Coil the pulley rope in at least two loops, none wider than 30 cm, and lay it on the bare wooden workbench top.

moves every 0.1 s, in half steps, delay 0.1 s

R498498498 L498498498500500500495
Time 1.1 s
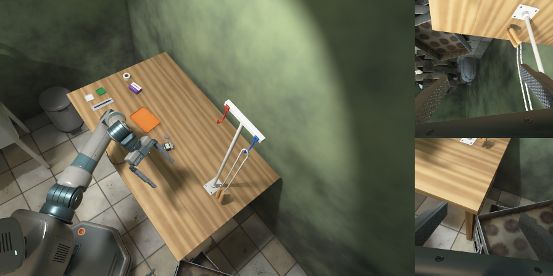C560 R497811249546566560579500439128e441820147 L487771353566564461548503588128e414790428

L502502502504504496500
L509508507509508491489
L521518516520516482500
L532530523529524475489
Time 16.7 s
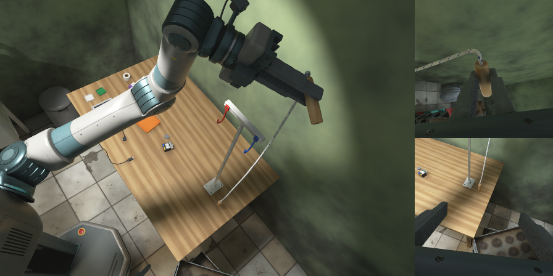C560 R497724248546566560579500439128e441732147 L561592323592529475522406472020e479650366

L402556470500528502500
L402572476500546502500e503584555
L407586483502564502500
L406588491502572500500
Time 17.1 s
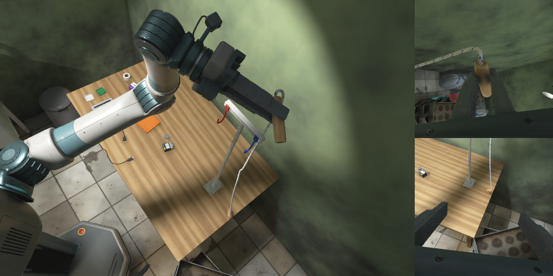C560 R497724249546566560579500439128e441732147 L545603318585529456515406468020e479663375

L400570514502566500500
L390546536500552500500
L386520553500536500500
L386506559502526502500e467518549
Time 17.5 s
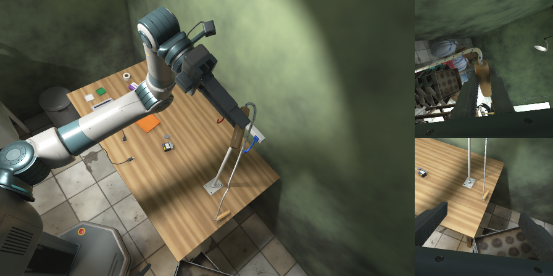C560 R497724249546566560579500439128e441732147 L529613322567529431504406465020e475675387

L390498562502520500500
L394498562502518500500e454506556
L396498562500518500500e441506569
L395498566500518500500
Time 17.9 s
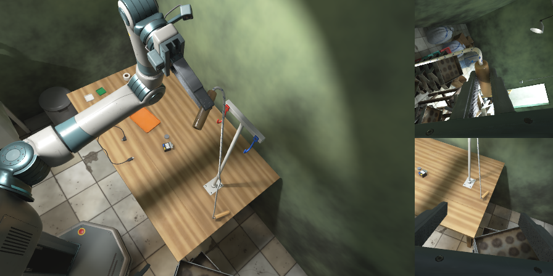C560 R497724249546566560579500439128e441733147 L511613333559529425500407464020e467677397

L393496566500518500500
L393496564502518500500e434500560
L396496562502518500500e432498558
L396498562500518500500
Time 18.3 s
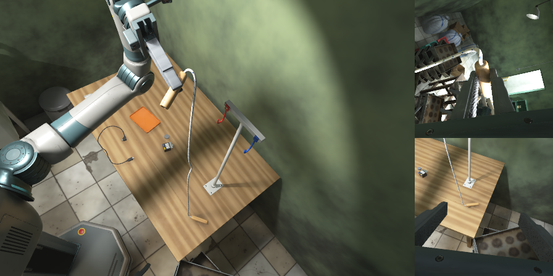C560 R497724249546566560579500439128e441733147 L494613344551529420497407464020e455677408

L396498562500518500500e433502550
L398498562500516500500e429504549
L397496564500516500500e436500542
L397498564500516500500e434500540
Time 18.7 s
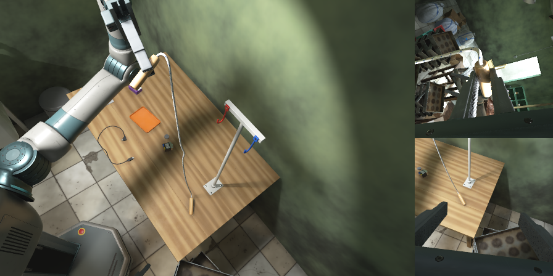C560 R497724249546566560579500439128e441733147 L477613356544529415493407465020e443677416

L398498562502516500500e434500536
L398498562502516500500e437498532
L396498560500516500500
L405500549500516502500
